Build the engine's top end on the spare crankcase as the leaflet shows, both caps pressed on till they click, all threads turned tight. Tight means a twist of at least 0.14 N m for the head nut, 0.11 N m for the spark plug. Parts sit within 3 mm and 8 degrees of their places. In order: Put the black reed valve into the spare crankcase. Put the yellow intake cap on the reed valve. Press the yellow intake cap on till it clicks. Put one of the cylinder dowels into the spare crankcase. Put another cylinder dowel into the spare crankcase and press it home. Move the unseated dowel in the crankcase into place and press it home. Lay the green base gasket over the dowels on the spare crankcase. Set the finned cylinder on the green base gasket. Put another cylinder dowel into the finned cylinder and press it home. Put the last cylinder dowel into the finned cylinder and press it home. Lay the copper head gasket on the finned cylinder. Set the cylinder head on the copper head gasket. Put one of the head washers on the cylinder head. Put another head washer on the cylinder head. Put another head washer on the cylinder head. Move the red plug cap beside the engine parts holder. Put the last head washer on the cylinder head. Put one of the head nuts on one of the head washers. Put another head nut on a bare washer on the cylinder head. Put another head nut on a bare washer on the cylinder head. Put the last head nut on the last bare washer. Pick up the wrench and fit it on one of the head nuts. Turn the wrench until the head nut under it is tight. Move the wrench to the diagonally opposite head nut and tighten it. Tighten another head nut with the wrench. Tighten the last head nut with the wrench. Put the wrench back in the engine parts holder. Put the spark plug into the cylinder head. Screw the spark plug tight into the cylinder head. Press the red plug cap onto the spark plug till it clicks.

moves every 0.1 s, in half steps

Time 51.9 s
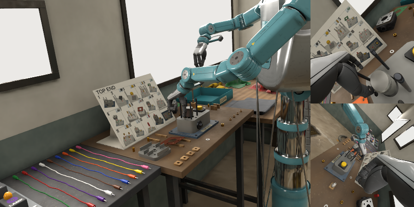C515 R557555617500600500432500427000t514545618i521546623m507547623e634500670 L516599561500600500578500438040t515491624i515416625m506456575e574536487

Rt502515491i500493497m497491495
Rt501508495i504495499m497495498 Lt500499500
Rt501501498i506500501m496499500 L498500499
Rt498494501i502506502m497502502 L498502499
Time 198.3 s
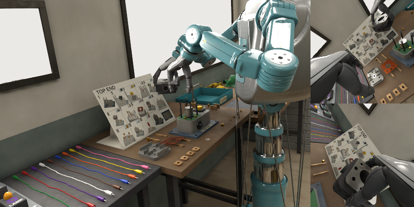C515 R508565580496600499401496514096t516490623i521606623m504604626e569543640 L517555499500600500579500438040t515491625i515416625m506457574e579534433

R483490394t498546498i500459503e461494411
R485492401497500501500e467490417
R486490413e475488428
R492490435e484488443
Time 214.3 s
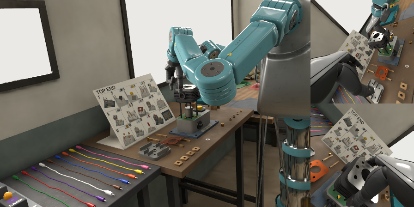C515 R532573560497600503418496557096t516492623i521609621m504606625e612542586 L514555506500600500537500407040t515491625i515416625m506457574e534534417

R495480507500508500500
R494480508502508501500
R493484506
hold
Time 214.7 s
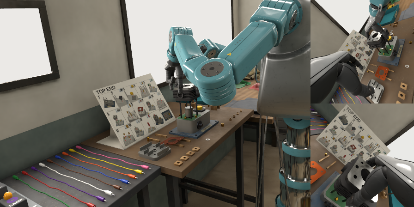C515 R530572562497600503421496562096t516492623i522608622m504607625e611541586 L514555506500600500537500407040t515491625i515416625m506457574e534534417

R501480498t500550497i499459505m500470499
hold
Ri499456505
R503494497501500503500
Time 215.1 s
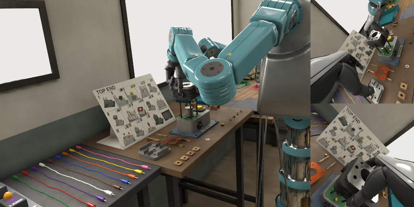C515 R530570562497600503421496561096t515491623i522608622m504606626e611540586 L514555506500600500537500407040t515491625i515416625m506457574e534534417

R509496495503498508500
R511496494502498510500
hold
hold
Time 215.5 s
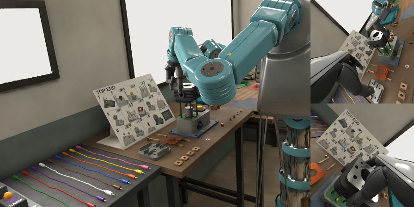C515 R532571561492600504421492561096t515491623i522609622m504606626e613542587 L514555506500600500537500407040t515491625i515416625m506457574e534534417

hold
hold
hold
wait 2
R503490499
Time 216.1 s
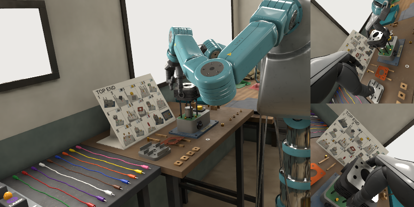C515 R532571561492600504421492561096t515491623i522608622m504606626e613542587 L514555506500600500537500407040t515491625i515416625m506457574e534534417

Rt501549498i498457504
R503490499
hold
hold
R498494499
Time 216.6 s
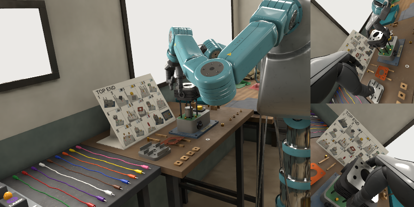C515 R532571561492600504421492561096t515491623i522608622m504606626e613542587 L514555506500600500537500407040t515491625i515416625m506457574e534534417

R497496501499502502500
R497498501498502504500
R498498499498502504500
R500500500
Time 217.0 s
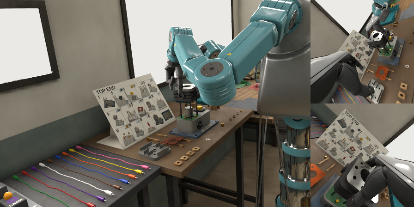C515 R531572561491600503422491562096t515490623i522607623m504605626e613543586 L514555506500600500537500407040t515491625i515416625m506457574e534534417

R501502498
hold
hold
hold
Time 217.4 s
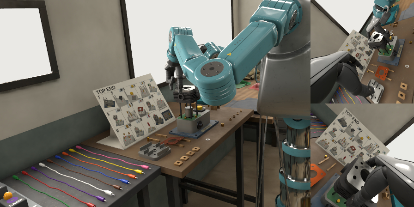C515 R531574561491600503422491562096t515490623i522607623m504605626e614544586 L514555506500600500537500407040t515491625i515416625m506457574e534534417

hold
R503504499
R503518499
R502526501
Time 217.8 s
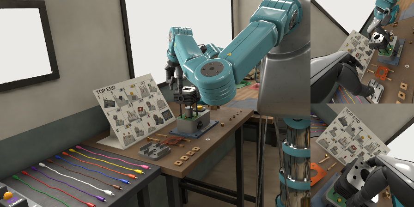C515 R531576561491600502422491562096t515490623i522608622m504606626e614545586 L514555506500600500537500407040t515491625i515416625m506457574e534534417

R500524500
R501526498
R501528498
R501526498
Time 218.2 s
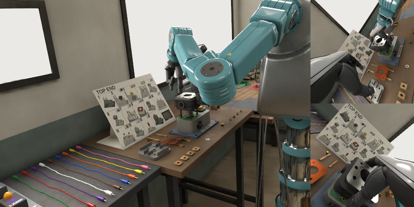C515 R531584561491600503422491562096t515490623i522607623m504605626e616547585 L514555506500600500537500407040t515491625i515416625m506457574e534534417

R503526499e505506498
R503522499e505504498
R503518499t501549498i498456503e503504497
Re501504498
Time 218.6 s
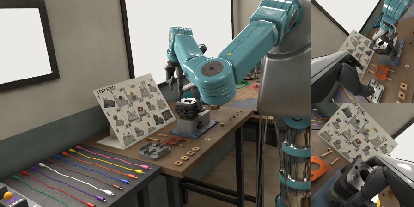C515 R531591561491600503422491562096t515491623i522607623m504605626e618549584 L514555506500600500537500407040t515491625i515416625m506457574e534534417

R501496498
hold
hold
hold
R501496498
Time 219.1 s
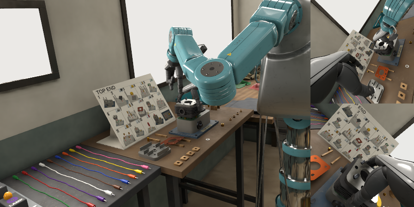C515 R531591561491600503422491562096t516490623i521608622m503606626e618549583 L514555506500600500537500407040t515491625i515416625m506457574e534534417

R501504498
R501508498
R501506498
R503506499
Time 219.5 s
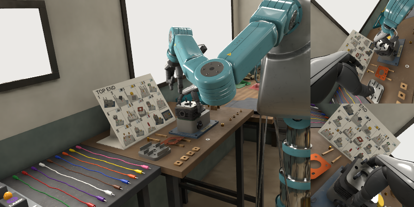C515 R531594561491600502422491562096t515491623i521607623m503606626e618550583 L514555506500600500537500407040t515491625i515416625m506457574e534534417

R503506499
Rt501548498m501470499
hold
hold
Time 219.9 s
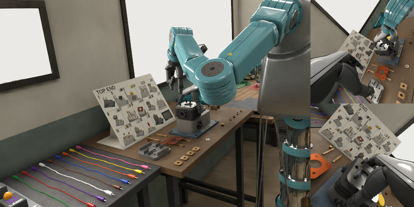C515 R531594561491600502422492562096t515491623i521609622m503607626e618550583 L514555506500600500537500407040t515491625i515416625m506457574e534534417

R500502500
R501506498t500535501i499466505m501477500
Rt500512502i500489503m500492501
Rt501500500i500501500m500501500
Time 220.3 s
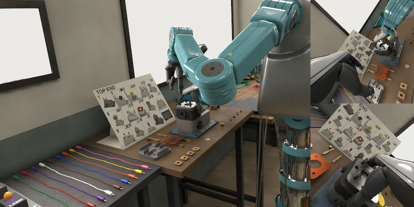C515 R531594561491600502422492562096t514490623i521609622m503606626e618550583 L514555506500600500537500407040t515491625i515416625m506457574e534534417

Rt501499500i500501499m500501499
Rt501498500i500500499m500501499
Rt501498500i500500499m500501498
Rt500496499i500504497m500505496
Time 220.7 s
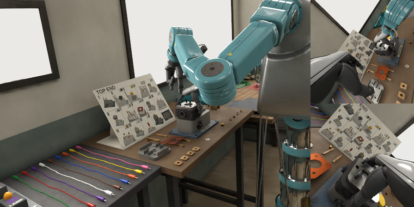C515 R531595561491600502422491562096t515486622i521612620m503609625e618551582 L514555506500600500537500407040t515491625i515416625m506457574e534534417

Rt501489494i500512492m501511492
Rt501489493i500512491
Rt500494495i500506496m501504497
Rt502500499i500499501m500498501
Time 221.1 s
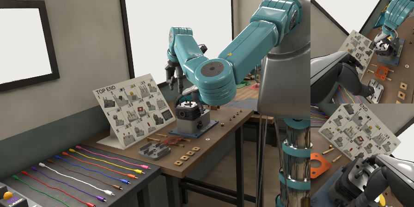C515 R531595561491600503422491562096t516476617i521623612m504619617e618551582 L514555506500600500537500407040t515491625i515416625m506457574e534534417

Rt501503502i500496504m500496503
Rt499503502i500495504
Rt500502501i500495503
Ri500495503
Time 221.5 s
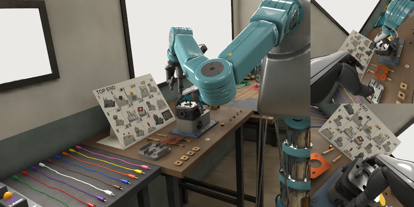C515 R531595561490600503422491562096t516478618i521619616m504616620e618551582 L514555506500600500537500407040t515491625i515416625m506457574e534534417

hold
hold
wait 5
R499502502
hold
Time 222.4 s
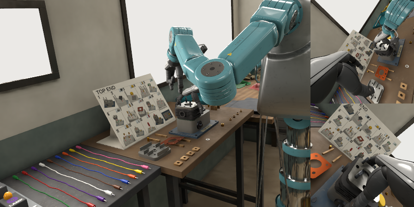C515 R531595561490600503422491562096t517479618i521615618m504615620e618551582 L514555506500600500537500407040t515491625i515416625m506457574e534534417

hold
hold
R500482500 L491514511500496500500t500496500i500506500
R500460500e493484512 L480530522500492500500t500490500i500511500
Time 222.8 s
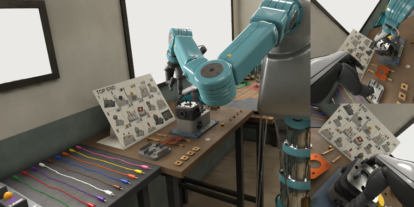C515 R531593561490600503422491562096t517479618i521615618m504615620e618550583 L513557507500600500538500408036t515489625i515419625m506457574e534535418

R500442500e487478514 L465550535500486500500t500489500i500512500
R500434500e485478513 L456564544500482500500t500490500i500511500
R503440503e490482513 L451574552500478500500t500491500i500505500
R509454509498498499500 L447578555499478502500t500499500i500501500
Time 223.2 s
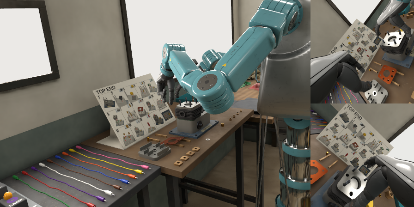C515 R531581561490599503422491562096t517479618i521615618m504615620e616546586 L503570516501600500551500414018t515477625i515430625m506457574e534543428

R526470520499496497500 L446580557499476502500t501488497i502514496m500500499
R542478534499494497500 L446580557501476503500t500499500i500503500m500499500
R560478546501492498500 L445580559501476503500t500492498i500507498
R572476556499490497500 L444580558502476501500t502477493i503519493m500500498
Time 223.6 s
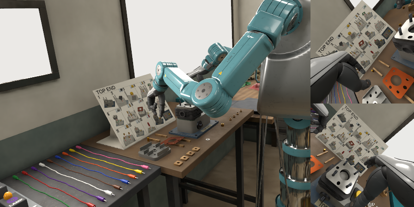C515 R541575569491600502419492558096t517479618i521615618m504615620e623546594 L492587529501600500564500423008t516471623i516438624m506456574e536551442

R578474561500488496500e574484570 L444582556500476500500t500498500i500501500m500501500
R579472563500488496500 L445580555499478502500t499508502i498490503m500500501
R581472564500488496500 L449574552501478503500
R582472562500488496500 L456566546501480503500
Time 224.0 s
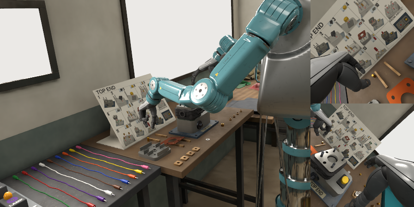C515 R558570582494600501414494550096t517479618i521615618m504615620e640542607 L481603540501600500576499435012t515473624i515434625m506456574e537554460

R582472562500488496500 L468552532501486503500
R580472562498488495500 L483538519
R580472562498488495500e601448543 L492522508
R582472562500488496500e606438536 L497508501500498500500
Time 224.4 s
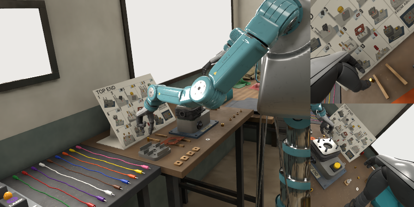C515 R576564595497600500409497542096t517479618i521615618m504615620e660534617 L478610543500600500578500438014t515474624i515433625m506456575e538553469

R582472562500488496500
R580472562500488496500
R572474556500488496500
R563478550499490497500
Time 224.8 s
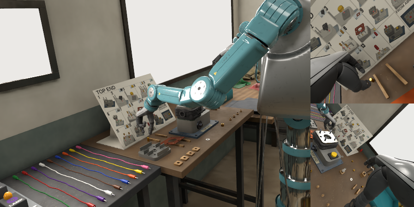C515 R592558607499600500406499534096t517479618i521615618m504615620e683520620 L478610543500600500579500438014t515474624i515433625m506456575e538554469

R547484538499492497500
R532488527
R516494514
R507498505
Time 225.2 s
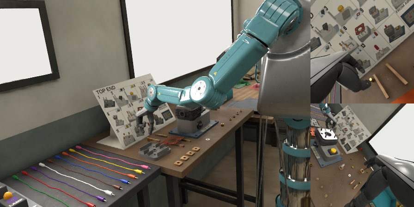C515 R598556612500600500405500532096t517479618i521615618m504615620e692511619 L478610543500600500579500438014t515474624i515433625m506456575e538554469

hold
hold
hold
L500516500
L502532501
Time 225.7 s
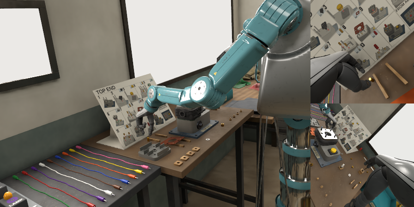C515 R598556612500600500405500532096t517479618i521615618m504615620e693511619 L478612543500600500579500439014t515474624i515433625m506456575e538554469

L502538501
L502532501
L502518501
hold
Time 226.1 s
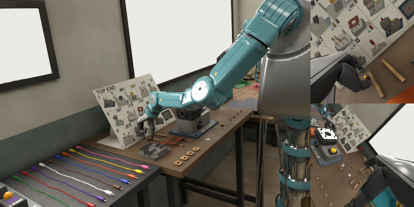C515 R598556612500600500405500532096t517479618i521615618m504615620e693511619 L478618543500600500579500438014t515474624i515433625m506456575e539554471

hold
Lt500497500i500503500
Lt500495500i500505500
Li500505500
Lt500496500i500505500
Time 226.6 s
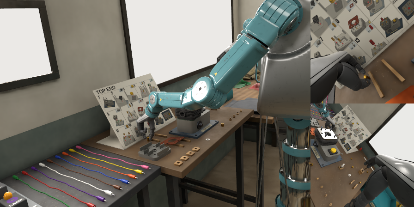C515 R598556612500600500405500532096t517479618i521615618m504615620e693511619 L478618543500600500579500438008t515470624i515437626m506456575e539554471

Lt500497500i501505500
Lt500497500i501506500
Lt500496500i501506500
Lt500496500i501506500
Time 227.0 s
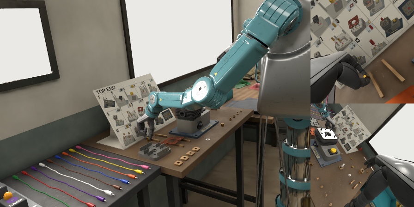C515 R598556612500600500405500532096t517479618i521615618m504615620e693511619 L478618543500600500579500438001t515466624i516443626m506456575e539554471

Lt500498500
Lt500497499i500505498m500500499
Lt501493497i501508496m500500497
Lt501489496i502511495
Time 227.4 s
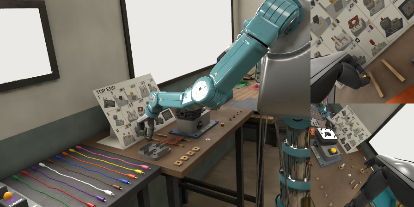C515 R598556612500600500405500532096t517479618i521615618m504615620e693511619 L478618543500600500579500438001t515466624i516445625m506456573e539554471

Li502510496m500500497
Lt501489497m500500497
Lm500500497
Lm500500497
hold
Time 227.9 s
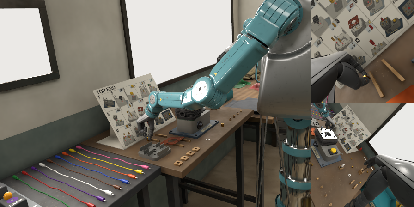C515 R598556612500600500405500532096t517479618i521615618m504615620e693511619 L478618543500600500579500438000t515465624i517446625m506456568e539554471

Lt502490497m500500497
L500490500
L500474500m500500497
L498450499
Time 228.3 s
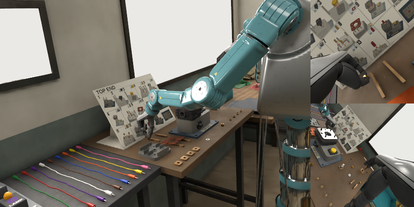C515 R598556612500600500405500532096t517479618i521615618m504615620e693511619 L478614543500600500579500438000t515465624i517446625m506456565e539554470

L498428499m500500497
L500410500
L500400500
L507404503
